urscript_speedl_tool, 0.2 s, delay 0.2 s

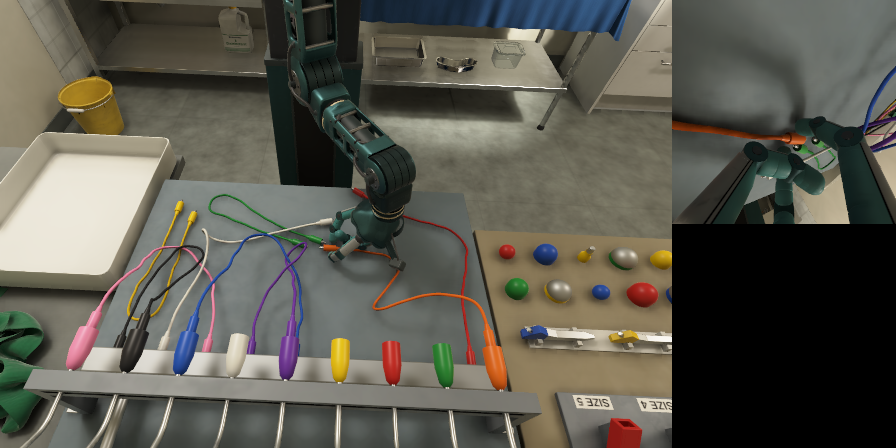R 25 657 445, -57 82 2, -82 -57 3, 34, tips 0 29 106, 20 12 152, -21 12 152. Base. Camera 1526, 2 79 61, 100 -3 0

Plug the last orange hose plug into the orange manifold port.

speedl(in_tool([0.000, 0.000, 0.000, 0.00, 0.00, 0.00]), a=5)
rq_move(222)
set_thumb([0.000, 0.000, 0.000])
set_index([-0.078, -0.045, -0.017])
set_middle([0.073, -0.046, -0.012])
set_base([0.000, 0.000, 0.00])
